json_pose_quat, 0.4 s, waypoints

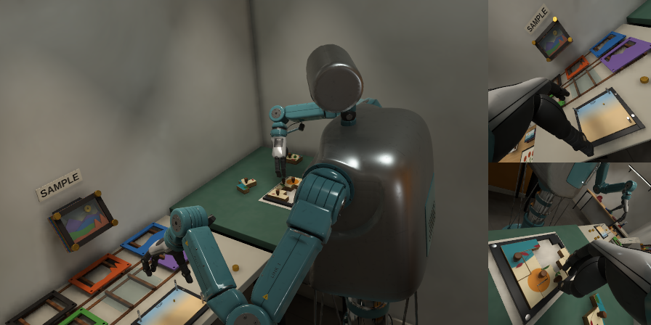R 422 -413 932, -2 -1 -100, -19 98 0, 20, tips 15 29 124, 24 64 126, 6 64 125. L 441 324 1008, 0 0 -100, -100 0 0, 96, tips 15 12 123, 21 -106 124, 4 -106 125. Base. Camera -232 1079 1787, 43 -79 -44, -90 -43 -11
{"right": {"position": [0.422, -0.413, 0.932], "rotation": [0.008, 0.097, -0.995, 0.002], "gripper": 0.020, "thumb": [0.015, 0.029, 0.124], "index": [0.024, 0.064, 0.126], "middle": [0.006, 0.064, 0.125]}, "left": {"position": [0.441, 0.324, 1.008], "rotation": [0.000, 0.707, -0.707, 0.000], "gripper": 0.096, "thumb": [0.015, 0.012, 0.123], "index": [0.021, -0.106, 0.124], "middle": [0.004, -0.106, 0.125]}, "base": [0.000, 0.000, 0.000]}

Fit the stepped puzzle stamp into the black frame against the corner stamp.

{"right": {"position": [0.432, -0.449, 0.943], "rotation": [0.007, -0.146, -0.989, -0.003], "gripper": 0.022, "middle": [0.006, 0.065, 0.125]}}
